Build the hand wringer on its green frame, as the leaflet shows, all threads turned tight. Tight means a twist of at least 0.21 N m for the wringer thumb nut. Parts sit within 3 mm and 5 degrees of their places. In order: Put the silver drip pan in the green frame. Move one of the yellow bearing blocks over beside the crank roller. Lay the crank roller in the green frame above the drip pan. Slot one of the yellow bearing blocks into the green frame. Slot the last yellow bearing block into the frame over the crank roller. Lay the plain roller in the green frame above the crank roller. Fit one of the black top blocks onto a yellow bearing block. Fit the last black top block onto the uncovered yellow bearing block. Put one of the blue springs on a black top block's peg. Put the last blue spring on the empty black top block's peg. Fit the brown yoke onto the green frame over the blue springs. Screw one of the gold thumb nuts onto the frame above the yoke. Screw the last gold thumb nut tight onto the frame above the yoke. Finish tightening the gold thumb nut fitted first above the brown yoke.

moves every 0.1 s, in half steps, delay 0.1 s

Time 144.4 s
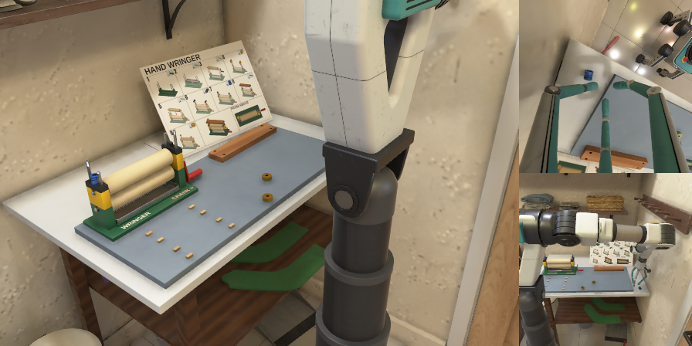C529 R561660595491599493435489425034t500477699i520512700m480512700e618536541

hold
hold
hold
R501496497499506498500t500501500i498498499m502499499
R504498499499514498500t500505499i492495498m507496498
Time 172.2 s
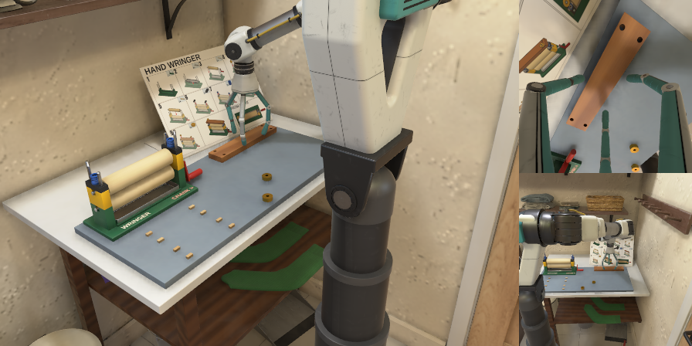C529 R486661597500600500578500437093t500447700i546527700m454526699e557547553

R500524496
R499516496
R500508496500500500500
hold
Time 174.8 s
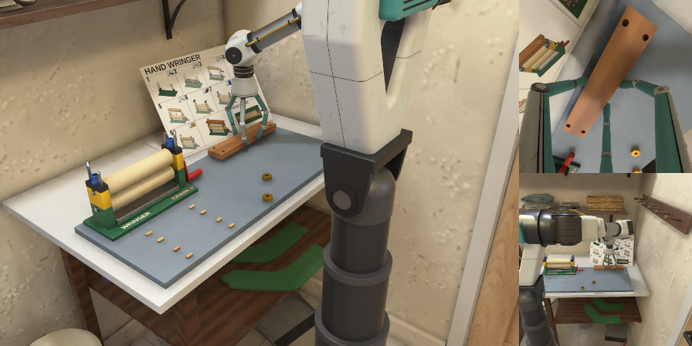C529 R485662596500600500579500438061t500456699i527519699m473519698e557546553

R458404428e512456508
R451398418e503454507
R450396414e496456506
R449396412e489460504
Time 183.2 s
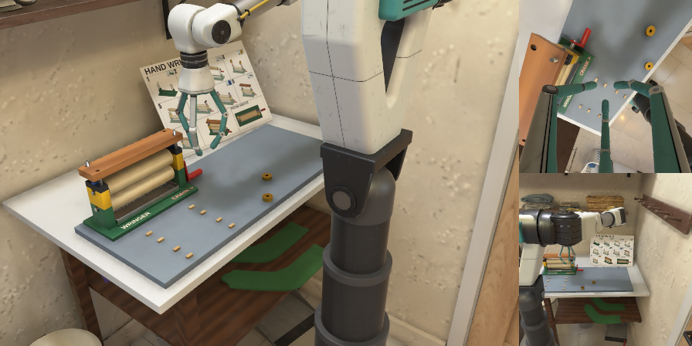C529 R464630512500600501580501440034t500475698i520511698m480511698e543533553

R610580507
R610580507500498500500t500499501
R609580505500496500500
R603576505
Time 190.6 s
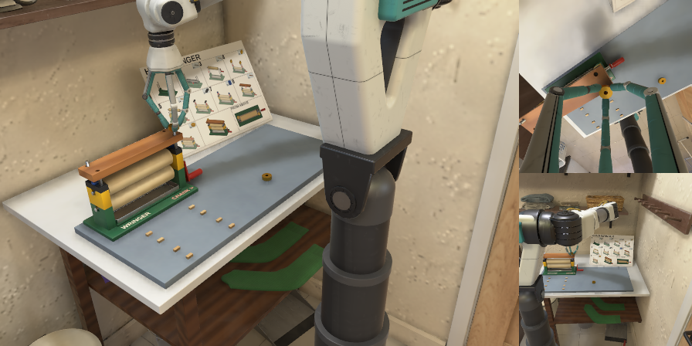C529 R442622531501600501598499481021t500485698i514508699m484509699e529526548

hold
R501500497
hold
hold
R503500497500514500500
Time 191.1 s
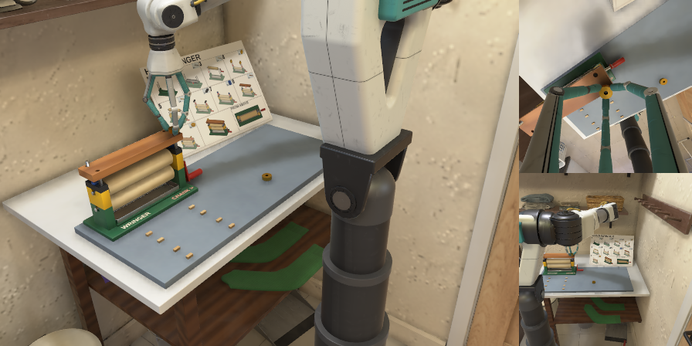C529 R442623531501600501598500481021t500485698i514508699m484510699e529527548

R503500497499524503500
R502500495499524503500
Ri480493493m520487492
hold
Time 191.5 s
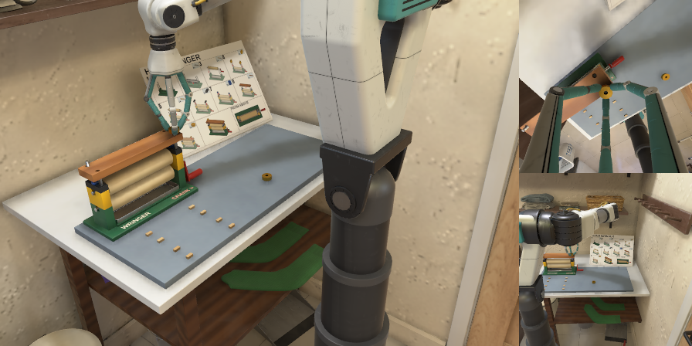C529 R442623530500600500596500472021t500485698i515508698m485510699e530528549

hold
hold
R502500495499544498500e497494499
R502500495499586498500
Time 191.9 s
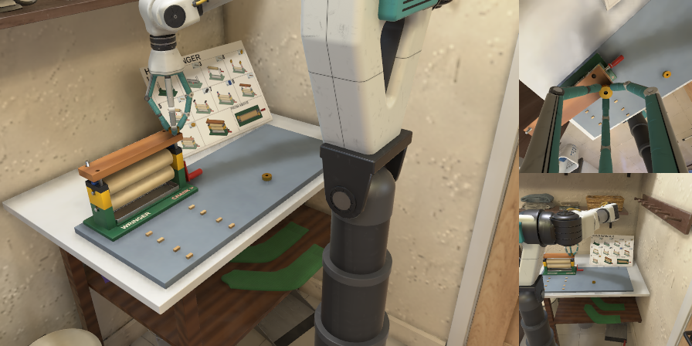C529 R442623530499600500595501469021t500485698i514508699m485510699e530528549

R502500495500618500500
R502500495500630500500
R500498496500634500500i480494493e500506500
R500498496500636500500
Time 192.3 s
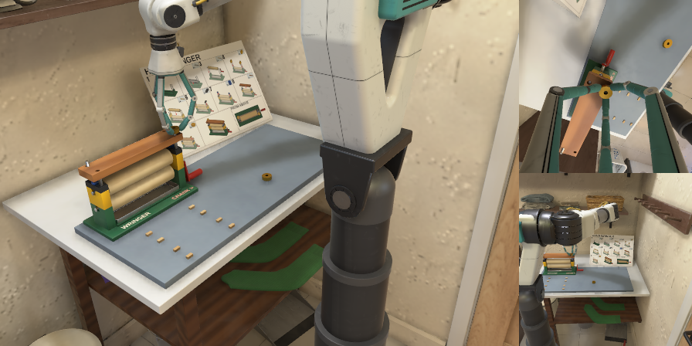C529 R443624531500600500564500423021t500484698i514508698m485509699e530528549

R500498496500636500500
R500498496500634500500e503504501
R499500496500634500500
R499498496500634500500
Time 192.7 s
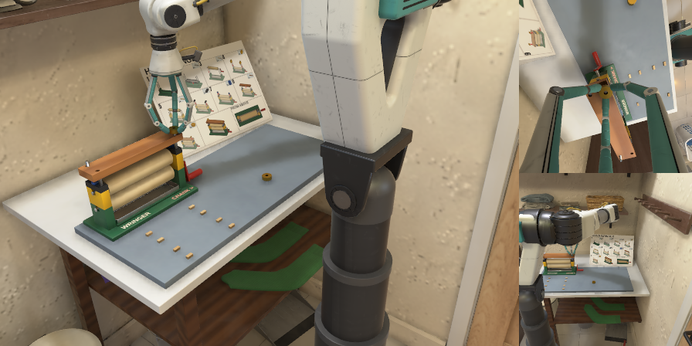C529 R443624530500600500491500400021t500485698i514508699m484509699e530529549

R499498496500636500500e500504500
R497498497500636500500
R497498497500636500500
R497498499500634500500e500506500
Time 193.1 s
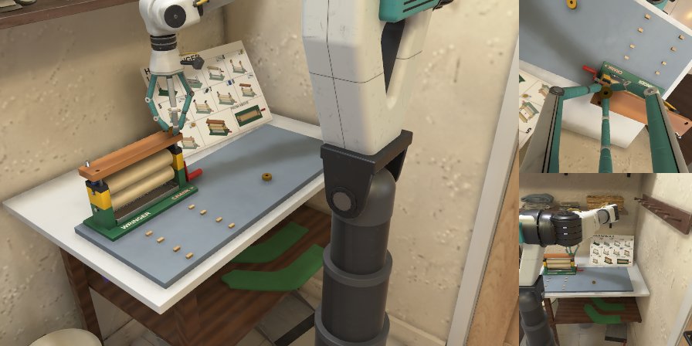C529 R443624530500600500424500435021t500484698i514508699m485509699e530529549

R497498499500634500500
R497498499500636500500
R498498501501636502500e503508501
R498498501501636502500
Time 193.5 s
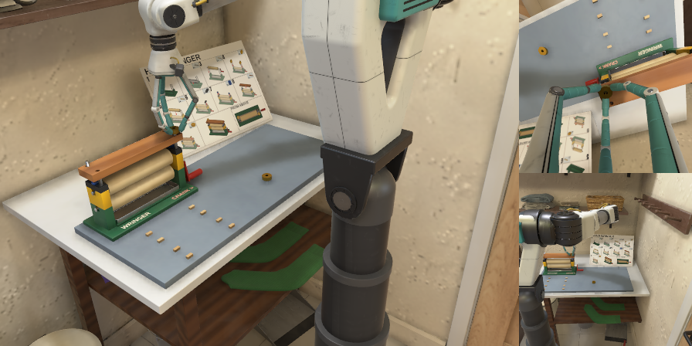C529 R443624530500600500400500507021t500484698i514508698m484509699e530530549

R500498500501634502500e505504502
R500498500500634500500
R501498502500636500500i480494493m520487491
R501498502500636500500e500508500
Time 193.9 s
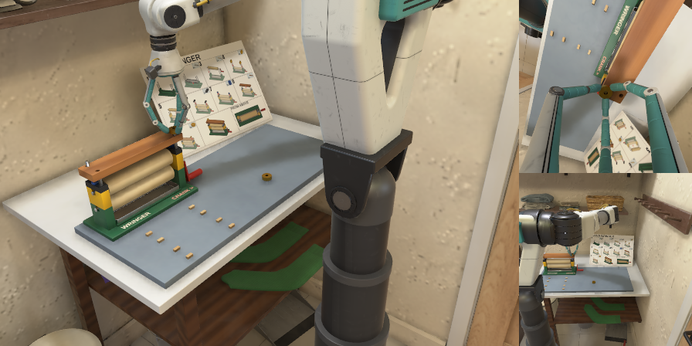C529 R443624530500600500434500575021t500484698i514508699m484509699e531531549

R503498501500636500500
R502498499500636500500
R502498499500636500500e500508500
R502498499502628499500
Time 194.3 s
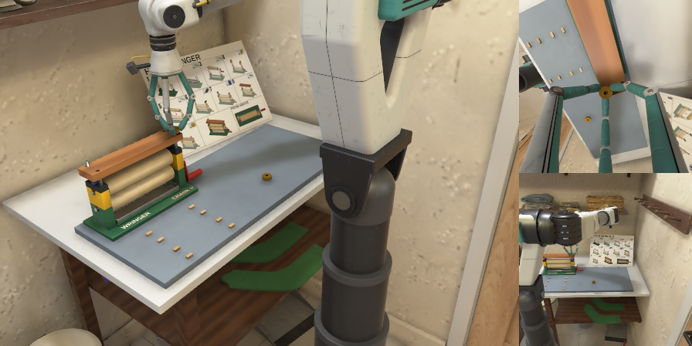C529 R442624530499600500506500600021t500484698i514508699m484509699e531533549

R504498499502592499500
R504498499
hold
hold
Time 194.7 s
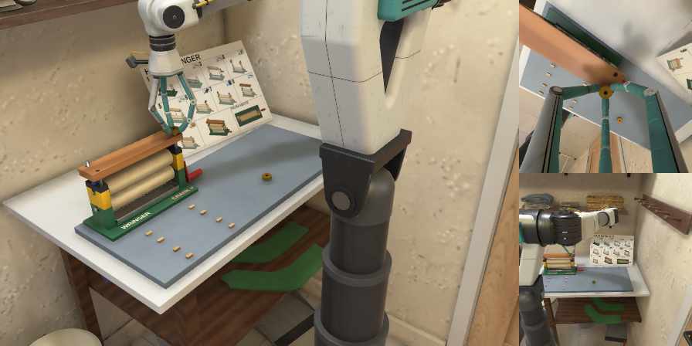C529 R442624530500600500560500580021t500484698i514508699m484509699e531534549

hold
R504498499500500500500
Rt500507498i490497497m510494496
Rt500501500i500500501m500500501
Rt500499500i501501500m499500500
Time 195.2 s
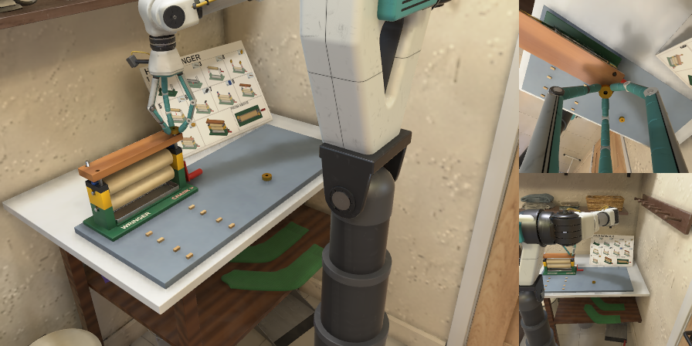C529 R442624530499600500562500579021t500484699i514508699m484509699e531534549

Rt500499500i501501500m499501500
Rt500499499i501501499m498501499
Rt500498500i502502500m498502500
Rt500493500i505504500m495503500
Rt500492501i505503501
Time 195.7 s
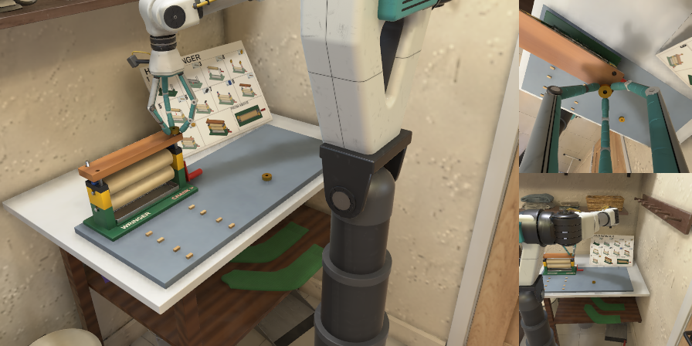C529 R443624530500600500562500579028t500480699i517510699m482510699e531534549

Rt500495500
Rt500499500i502501500
R499498496500492500500m499500501
R499500496500476500500
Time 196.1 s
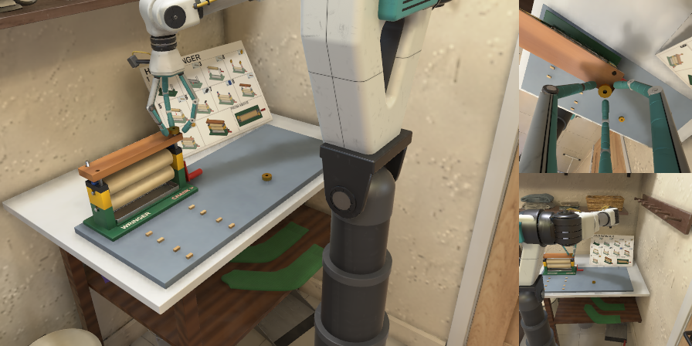C529 R443624530500600500562500579039t500473699i522513700m478513699e531534549

R500500496500446500500e496492500
R501500497500410500500
R501498497500382500500
R501496497500366500500
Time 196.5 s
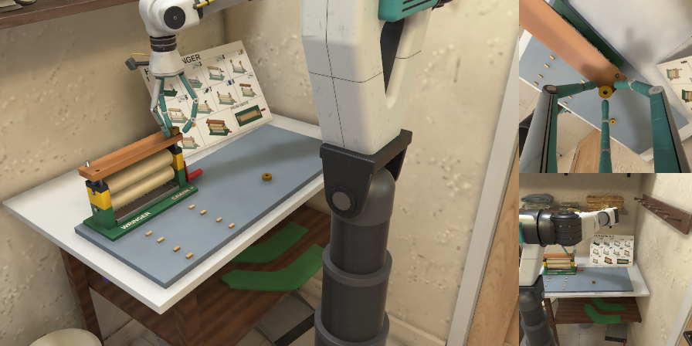C529 R443624530500600500539500592040t500473699i523513699m477513700e531533549

R501496497500360500500e500496500
R499496498500358500500
R499498498500358500500e500490500
R500498496500358500500
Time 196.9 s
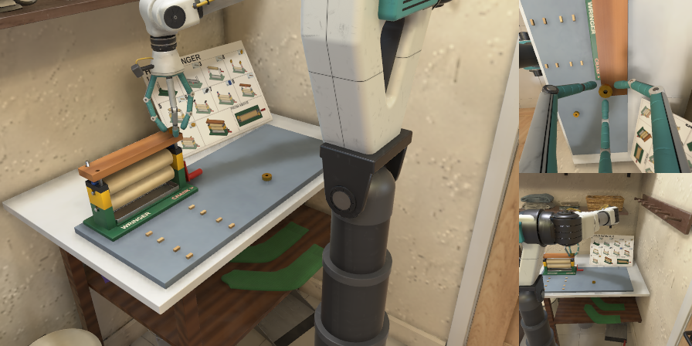C529 R443624530500600500462500593040t500473699i523513699m477513700e531532549

R500498496500358500500
R500498496500358500500e500496500
R500498496500358500500
R501498497500358500500e496490500
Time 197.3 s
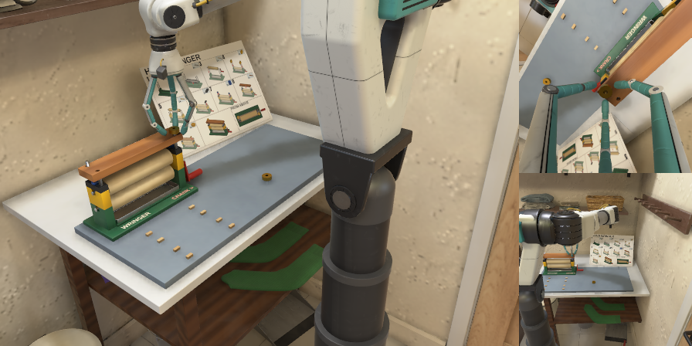C529 R443624530500600499406500535040t500473699i523513699m477513700e531531549

R501498497500358500500
R499496498501358502500
R500498496501358502500e503494501
R501498497502358499500
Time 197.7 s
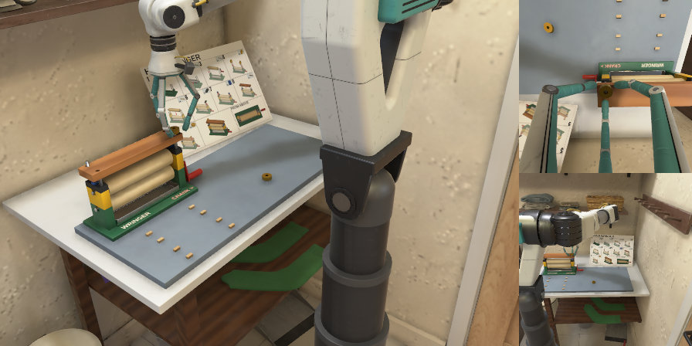C529 R443624530500600499410500456040t500473699i523513699m477513700e530530549

R501498497502358499500
R499496496500358500500e497496499
R499496496500358500500
R500498496500358500500
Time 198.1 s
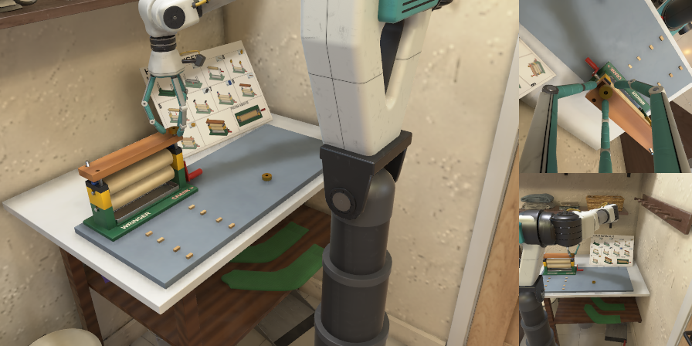C529 R443624530500600500462500408040t500473699i523513699m477513700e530529549

R500498496500358500500e500498500
R501498497500358500500
R501496497500358500500t500505500i496498500m506497499e500494500
R501498497501358502500t500510500i491495500m510495499
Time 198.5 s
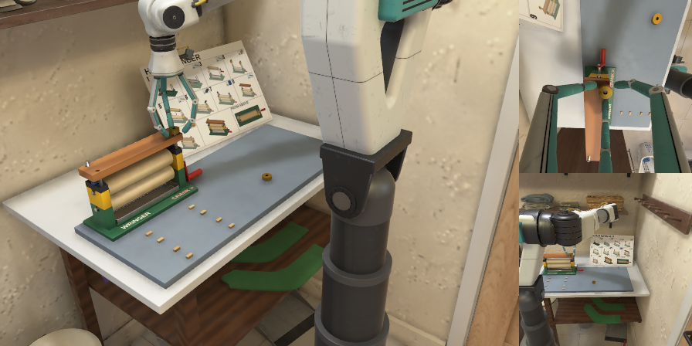C529 R443624530500600500551499414040t500473699i523513699m477513700e530528549

R499498496501358502500t500502500i497498500m504498499e500494500
R501500497500358500500t500507498i490494497m510494497
R501498497500384500500t500513496i484491494m517490494
R501496497500426500500t500516495i480489492m521489492
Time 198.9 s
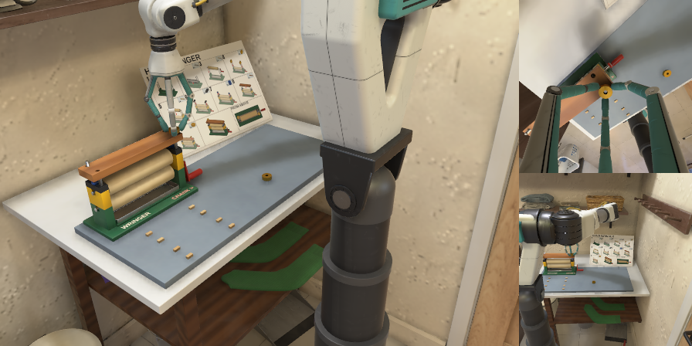C529 R443624530500600500598500478025t500480699i516509699m483509699e529527549

R499496498500490500500t500508498i489492496m514494496
R499496498500554500500i490491496e503498501
R499496498502600499500
R499496498502624499500t500509497i488491495m515491494
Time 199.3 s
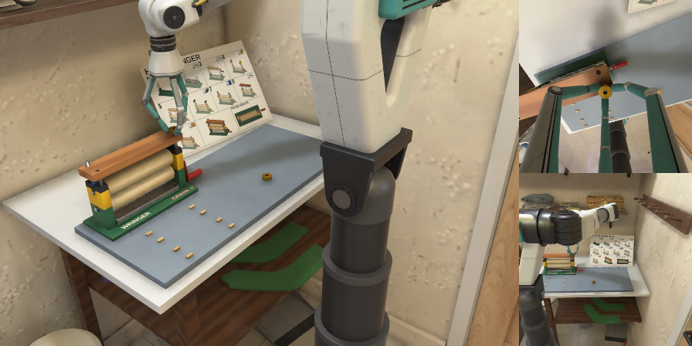C529 R443624530500600500600500503022t500483698i514510698m484508699e530528549

R499496498502632499500t500511496i485491494m516490493e500504500
R499496498500636500500t500513496i483490493m518488493
R502496499501636502500i482489493
R502496499500636500500m518488492e503504501
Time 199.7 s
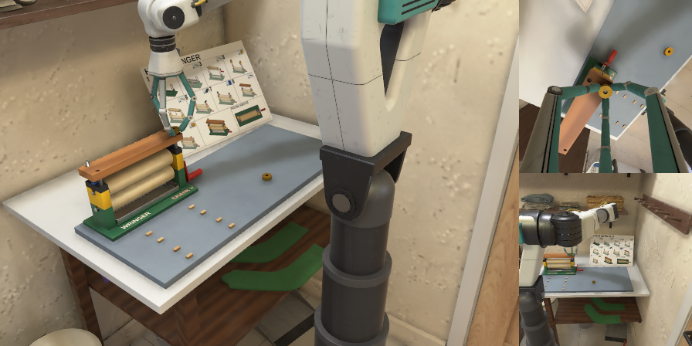C529 R443624530500600500573499431021t500483698i515509698m485509699e529528549

R502496499502636499500t500511497i484490494m516489494
R499496498502636499500t500513496i482489493m519488492
R501496497502636499500m519487492e500504500
R502496499500636500500
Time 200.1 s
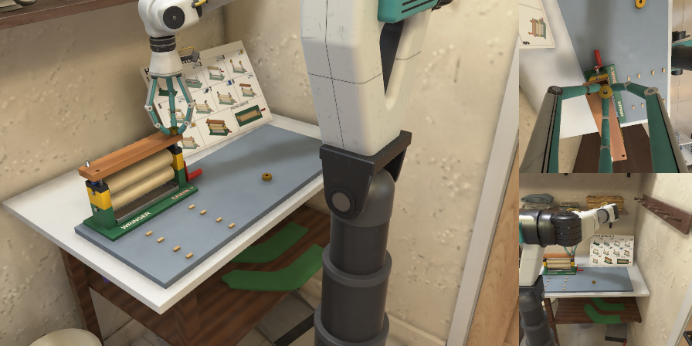C529 R442624530500600500503500400021t500483698i514509699m485509699e530529549

R502496499500636500500m518487492e500502500
R502496499500636500500
R501496497500636500500
R501496497500636500500e500504500
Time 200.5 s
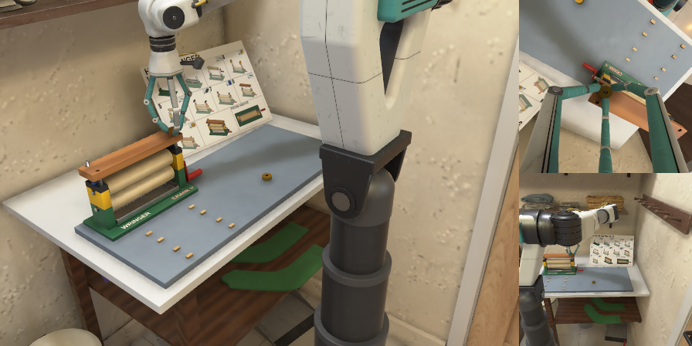C529 R442624530500600500439500421021t500483698i514509699m485508699e530529549

R501496497500636500500t500510497i485491494m515489494
R501496497500636500500t500507498i488493495m512491495
R503496497500636500500e503506501
R503496497500636500500
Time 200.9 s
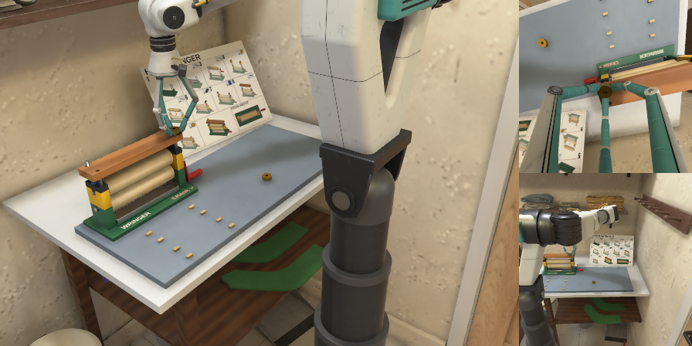C529 R442624530500600500401500487021t500483698i515509699m485508699e530530549

R501496497500636500500
R500496496500634500500t500509497i486493495m513490495e500506500
R500496496500634500500
R500496496500636500500
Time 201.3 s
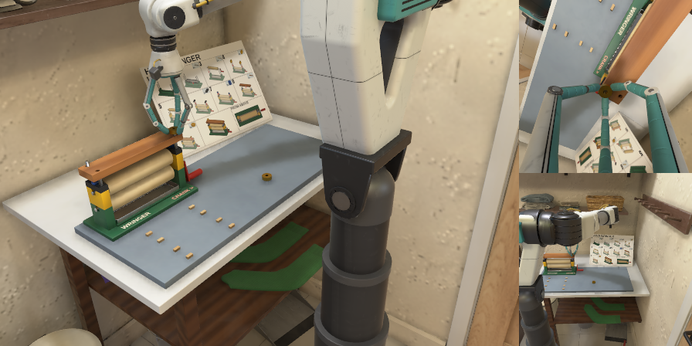C529 R443624530500600500427500568022t500482698i515509699m485508699e531531549

R500496496500636500500e500504500
R500496496500636500500
R500496496500636500500
R500496496500636500500t500510497i486492494m515490494
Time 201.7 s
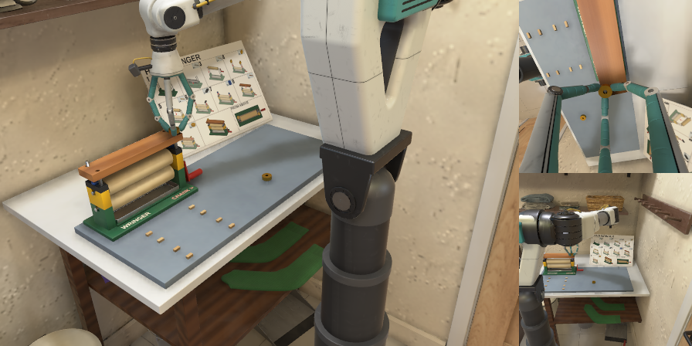C529 R443624530500600500496500600022t500482698i515509699m485507699e531532549

R500496496500612500500i485491494e500504500
R499496496502570499500t500511497m516490494
hold
hold
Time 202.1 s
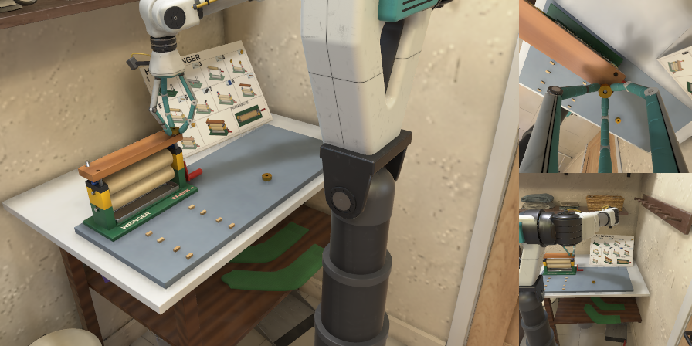C529 R443624530500600500558500581022t500482698i514509698m485508699e531533549

hold
Ri484490494m517488493
Rt500509497i487492495m513490494
Rt500503499i496497498m505497498
Rt500499500i501500500m500501500
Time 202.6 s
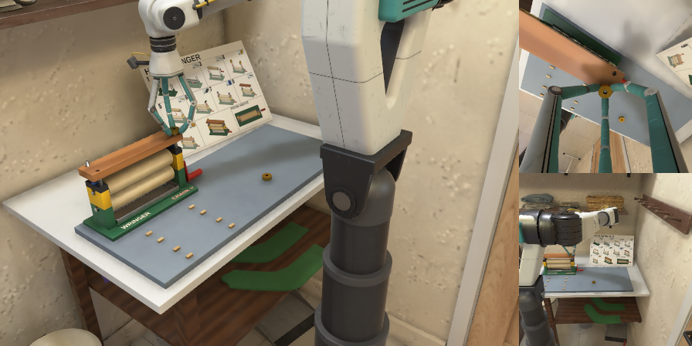C529 R443624530500600500561500579023t500482698i515509698m484508699e531533549

Rt500499500i501501500m499501500
R501496497t500498500i502501500m499501500
Rt500498500i502501500m499501500
Rt500495500i505502500m495503500
Ri505502500
Rt500496501i504502501
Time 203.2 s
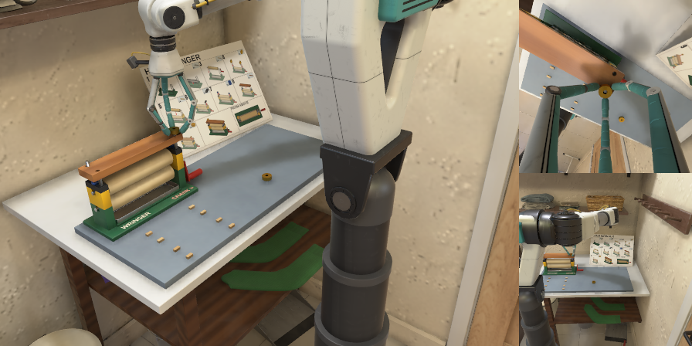C529 R443624530500600500561500579030t500478698i518511699m481511699e531533549

hold
R501498497500498500500t500498501i501501501
R501498497500484500500i501500500
R501500497500464500500
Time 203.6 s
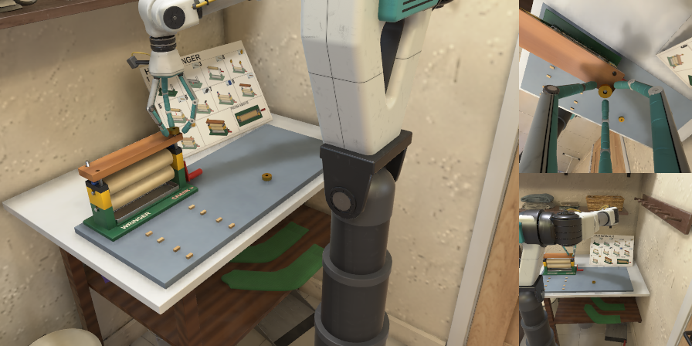C529 R443624530500600500561500579039t500474699i522513700m477513699e531533549

R500500496500428500500
R499498496500396500500m500501500
R499496498500372500500e500496500
R501496497500362500500
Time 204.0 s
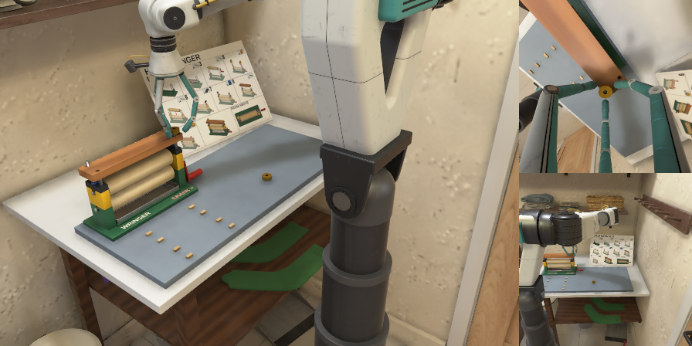C529 R443624530500600500522500598040t500474700i523513700m478513699e531533549

R501498497500360500500e503490501
R500498496500358500500
R501498497500358500500
R500498496500358500500e496492500
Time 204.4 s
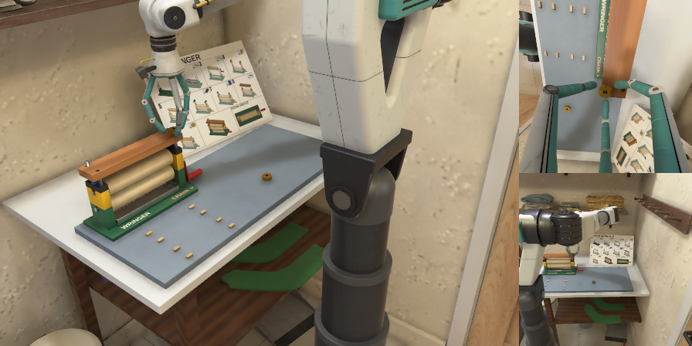C529 R443624530500600500444500583040t500474700i523513700m478513699e531532549

R501498497500358500500
R500498496500358500500
R499496498500358500500e500496500
R499498498500358500500
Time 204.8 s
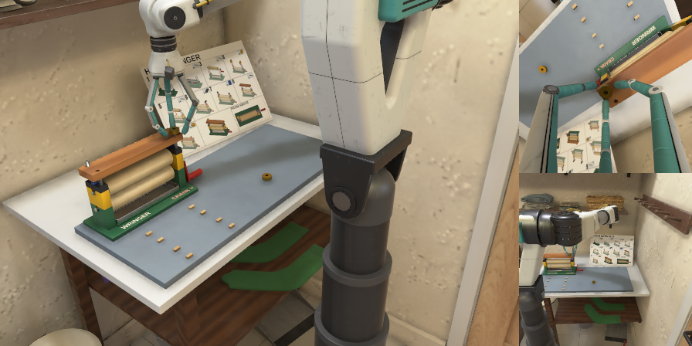C529 R443624530500600500401500516040t500474700i523513700m478513699e530531549

R499496498500358500500e500492500
R500498496500358500500
R500498496500358500500
R500498496500358500500e500494500
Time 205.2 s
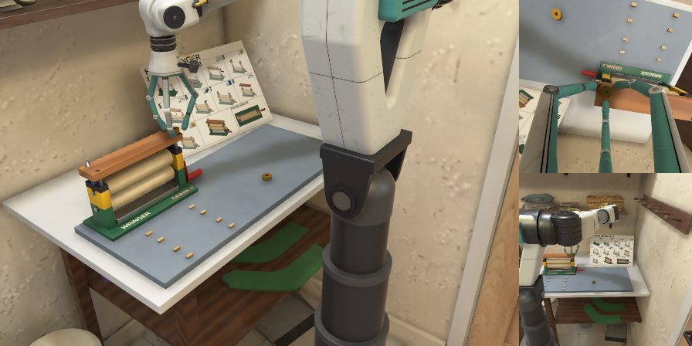C529 R442624530500600499415500447040t500474700i523513700m478513699e530530549

R501498497502358499500
R501498497502358499500
R500498496500358500500e497494499
R500496496500358500500
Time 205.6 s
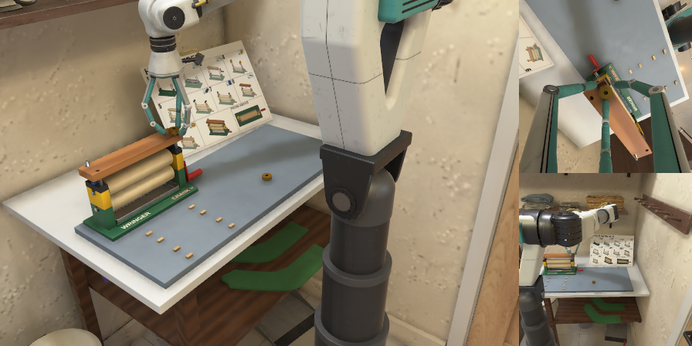C529 R443624530500600500481500402040t500474700i523513700m478513699e530529549

R499496498500360500500
R501498497500358500500t500503500i497499500m502499500e503498501
R501498497500358500500t500509500i493496500m507496500
R500498496500358500500t500502500i498499500m502499500e500492500
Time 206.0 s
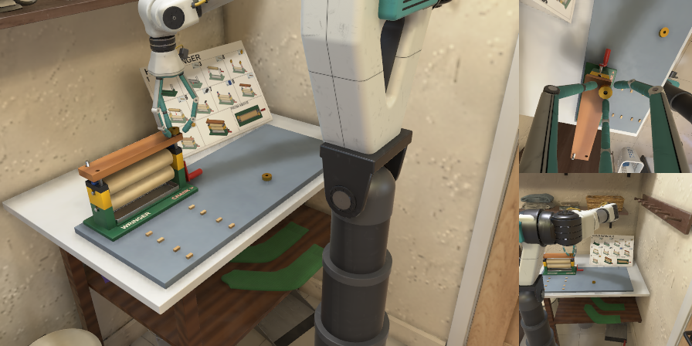C529 R443624530501600500567500426036t500476700i521512699m479513699e529528548

R501496497500358500500t500507498i491495498m509494498
R499496496500366500500t500504500i497498500m502498500
R501498497500404500500i497498500m503498500
R501498497500454500500t500502499i497497499m505499499
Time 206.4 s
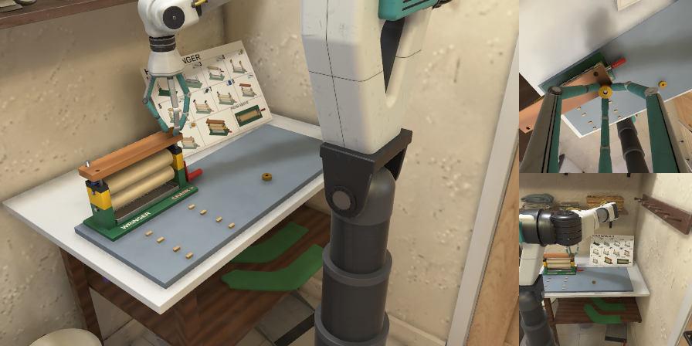C529 R442624530500600500600500495024t500482699i516510699m483509699e529527548

R501498497500524500500t500507496i488492495m514495495
R501498497501580502500t500514494i481488492m521490492e505500502
R499498498501616502500i481489492m521490492
R501496497500630500500m519489493
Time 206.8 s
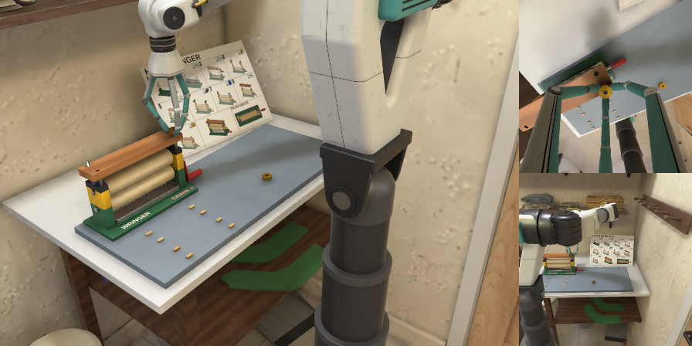C529 R443624530500600500599500489022t500483698i515508699m485509698e529528549

R502496499500634500500i480491492e503504501
R502496499500634500500m518490493
R502496499500634500500m519490493
R501496497500636500500e500504500
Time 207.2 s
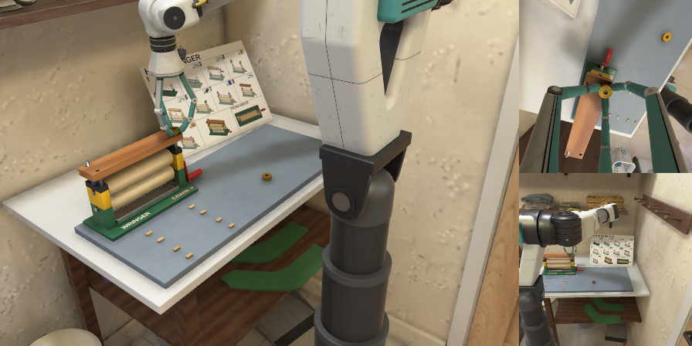C529 R442624530500600500557500418021t500483698i515508699m485508699e530528549

R501496497500636500500
R501496497500636500500
R501496497500636500500e500502500
R501496497500636500500
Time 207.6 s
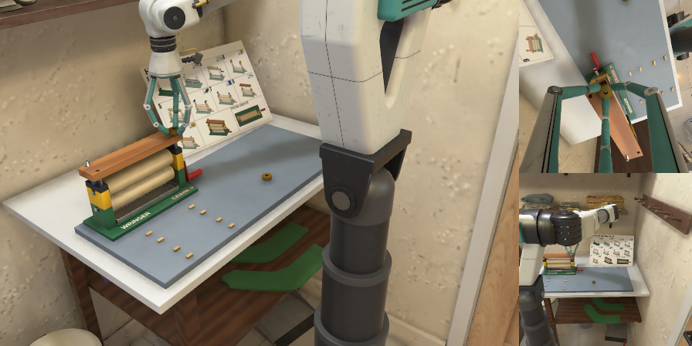C529 R442624530500600500483500401021t500483698i515508699m485509699e530529549

R501496497500636500500
R501496497500634500500e503506501
R501496497500634500500
R501496497500636500500i479491492m519490492
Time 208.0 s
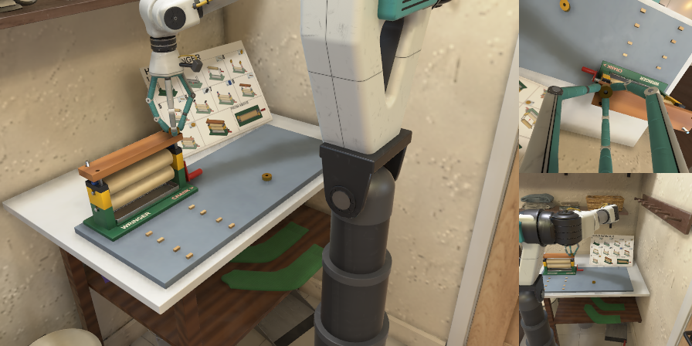C529 R442625530500600500418499442021t500483698i515508699m485509699e530530549

R500496496499636498500e497502499
R500496496499636498500
R500496496500636500500
R500496496502636499500
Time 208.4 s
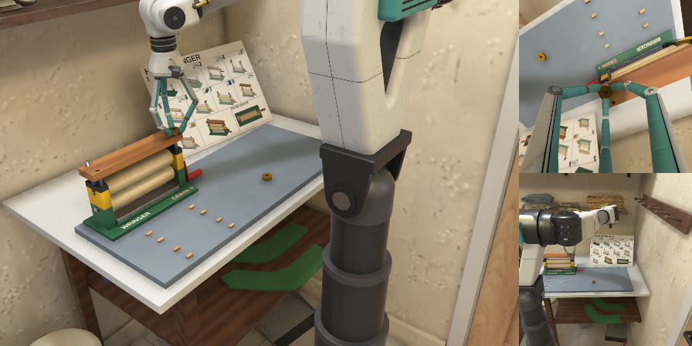C529 R443625530500600499401500517021t500483698i515508699m486509698e530530549

R501496497500636500500e500508500
R499496498500636500500
R499496498500636500500
R499496498500636500500e500504500
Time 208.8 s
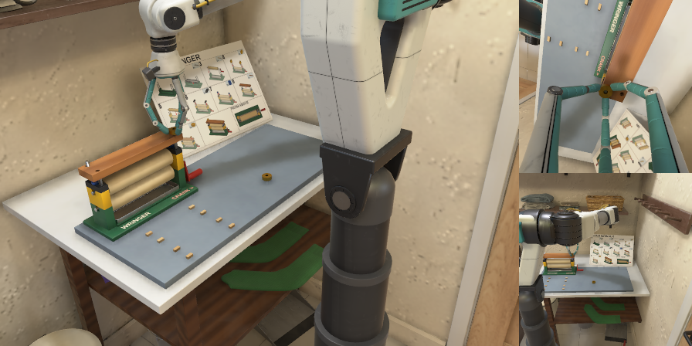C529 R443625530500600500442500581021t500483698i515508699m485508698e531532549

R499496498500634500500
R499494498500634500500
R499496498500636500500t500512497i478492492m520492493e500506500
R499496498502630499500
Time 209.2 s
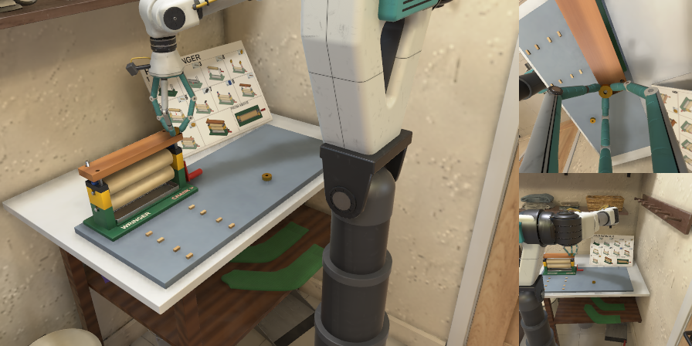C529 R443625530500600500506500600021t500483698i515508699m485508698e531533549

R499494498502592499500
R499496498502550499500
hold
hold
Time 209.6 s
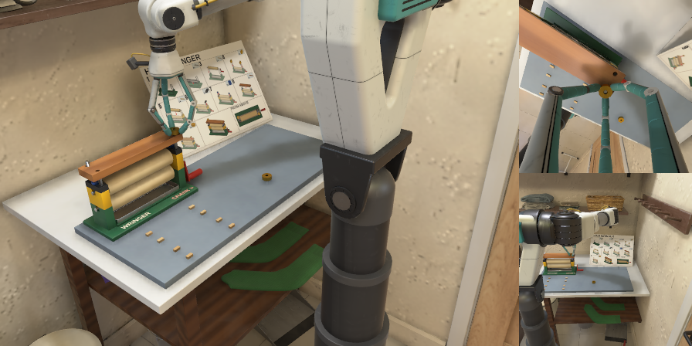C529 R443625530500600500560500580021t500483698i514509699m485509699e531533549

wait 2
Rt500506498i489496496m511495496
Rt500499500i500500501m501500500
Ri501500500m499500500
R501496497t500499500i501501500m499501500
Rt500499500i502501500m499501500
Rt500498500i502502500m499501500
